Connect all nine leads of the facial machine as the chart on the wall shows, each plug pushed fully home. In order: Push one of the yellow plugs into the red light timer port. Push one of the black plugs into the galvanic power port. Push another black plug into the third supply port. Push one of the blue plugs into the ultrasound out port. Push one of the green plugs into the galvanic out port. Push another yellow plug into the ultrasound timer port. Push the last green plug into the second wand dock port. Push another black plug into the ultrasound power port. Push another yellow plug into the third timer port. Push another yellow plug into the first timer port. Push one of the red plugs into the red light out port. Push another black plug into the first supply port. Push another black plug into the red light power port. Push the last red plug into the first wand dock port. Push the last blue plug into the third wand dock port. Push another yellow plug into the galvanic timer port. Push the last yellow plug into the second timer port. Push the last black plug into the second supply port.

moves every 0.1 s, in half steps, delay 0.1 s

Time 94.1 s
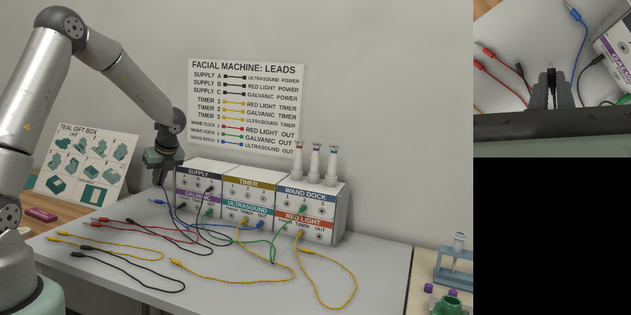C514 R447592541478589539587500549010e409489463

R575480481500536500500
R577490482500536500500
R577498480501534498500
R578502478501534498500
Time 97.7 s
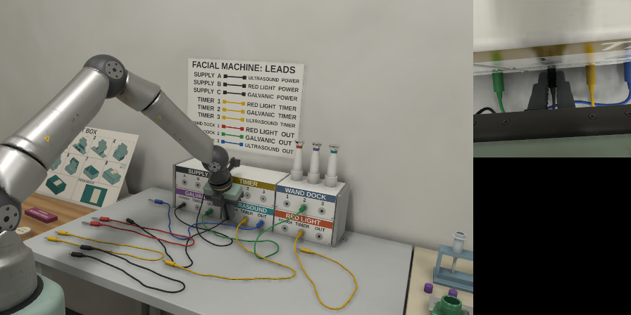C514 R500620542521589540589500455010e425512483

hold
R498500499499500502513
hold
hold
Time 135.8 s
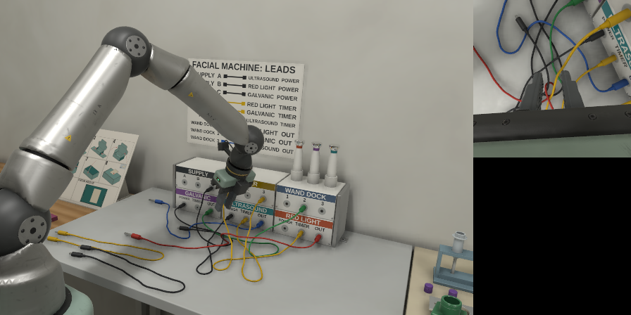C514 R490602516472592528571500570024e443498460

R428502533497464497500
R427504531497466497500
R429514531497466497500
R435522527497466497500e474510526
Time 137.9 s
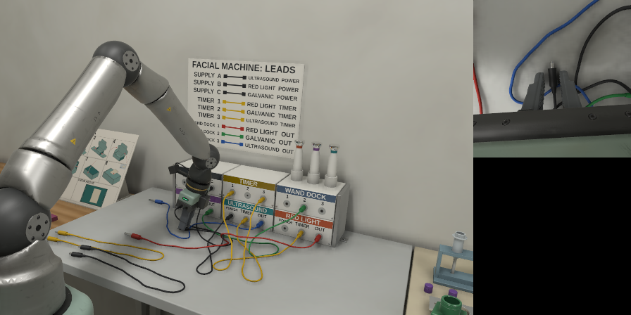C514 R466623526473596511535499594020e435505472

R501506498
hold
hold
R500500500498500499480
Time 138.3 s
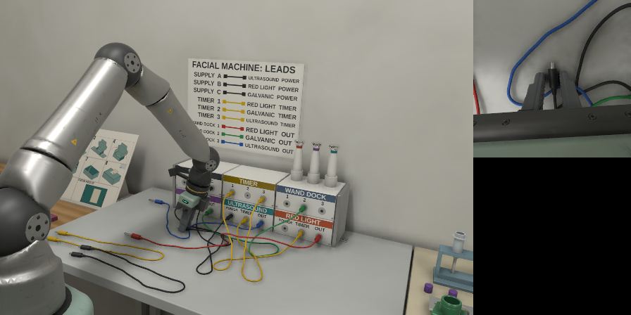C514 R466624525473596511535499594020e436506472

hold
R500500500500500500500
hold
hold
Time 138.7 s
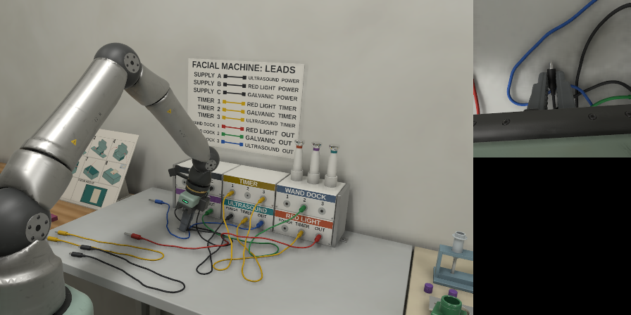C514 R466624525473596510535500594011e436506473

hold
R500494500
R499486502
R497476501
R497470501500502500500e486488492
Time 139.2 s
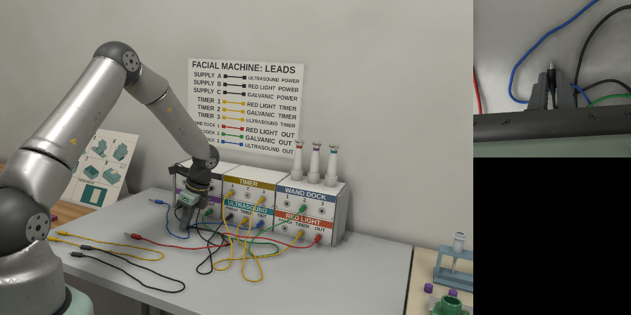C514 R466621526474596510535500594011e435504471

R498470504500510500500
R497472507500518500500
R497476507501526503500
R495478513501532503500
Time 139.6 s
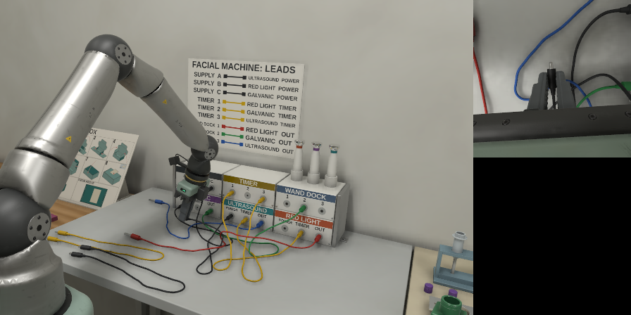C514 R465616527475596513544500590011e432502470

R493478517500534500500
R493480517500534500500
R493480517502534501500
R492482519502534501500
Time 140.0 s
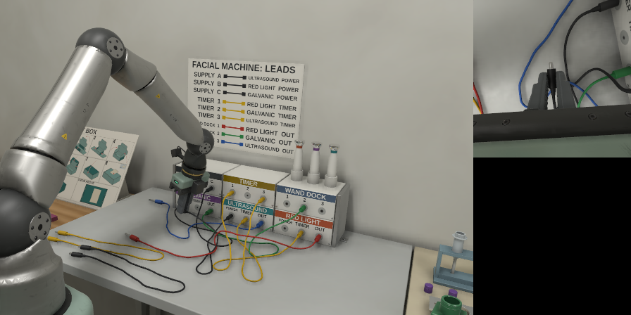C514 R464611530478595521569500573011e428498467

R492484520502536501500
R491484522502536501500e470494500
R490484520500534500500
R489488521500534500500
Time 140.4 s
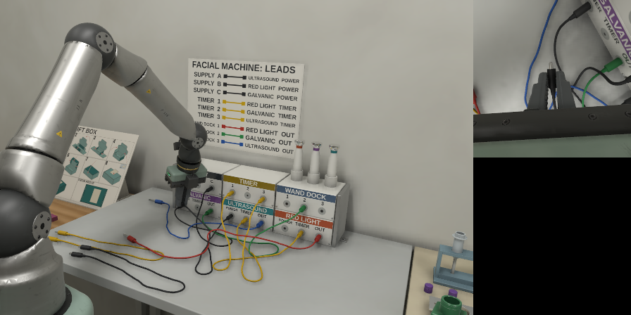C514 R462607535484595526586500551011e422497467

R491488522502534501500
R492488520502534501500
R492488520501534498500
R491488522501534498500
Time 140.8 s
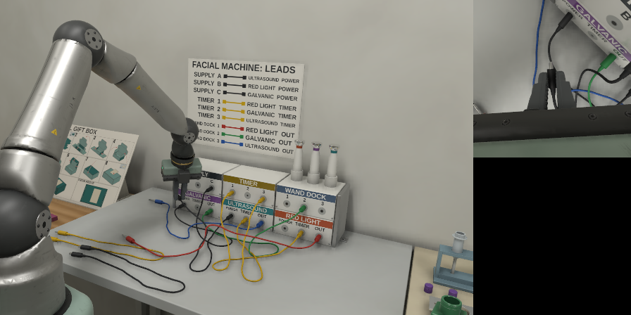C514 R460605539491595530595500530011e418496466

R491488522502536501500
R491490522502536501500
R491490522502534501500
R491490522502534501500
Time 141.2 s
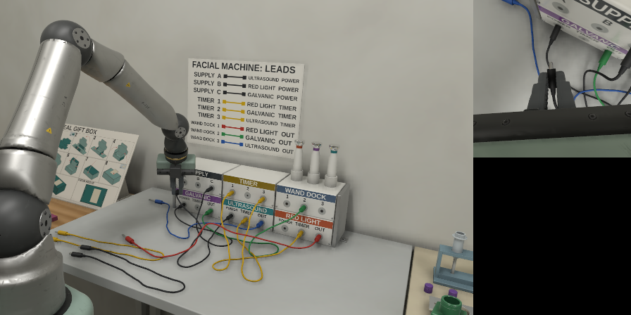C514 R458602544499595532600499503011e411496467

R493490523501534498500e458514513
R493490523501534498500e455518516
R495494524503536499500
R496494524503534499500
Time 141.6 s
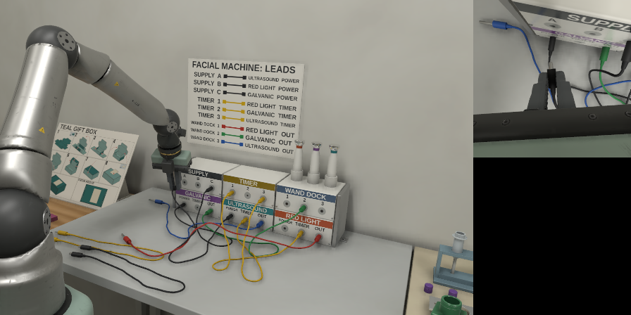C514 R456600550510594532596499473011e400500471

R497496523500530500500
R501500520500526500500
R503506519500516500500
R506508518500508500500
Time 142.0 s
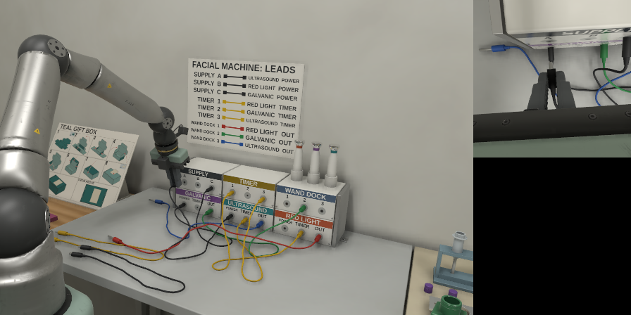C514 R456600554516594530590499456011e395505475

R506506511
hold
hold
hold
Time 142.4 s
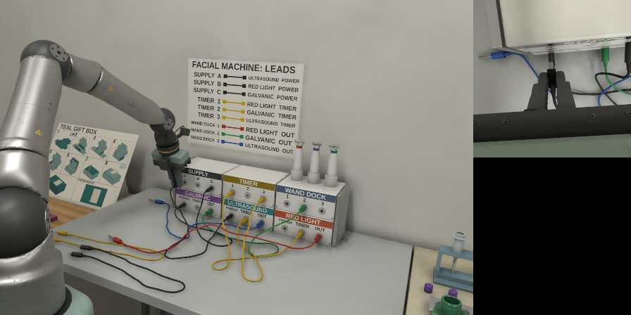C514 R457601556516594530589499455011e395506476

hold
hold
hold
R503500508502500501500
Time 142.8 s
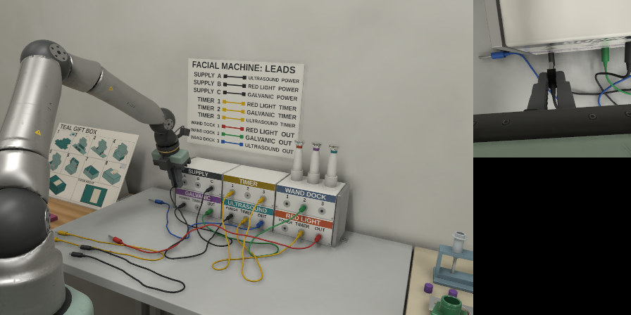C514 R457601556516594530589499455011e395506476

R507498516
R508500516
R507500516
R505500513
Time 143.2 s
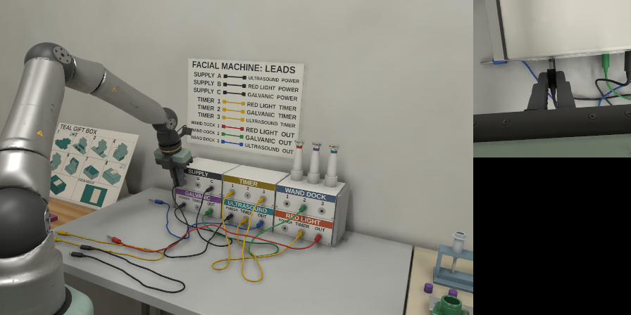C514 R459601559516594530589500455011e397508478

R504500510
R505500509
R506500511
hold
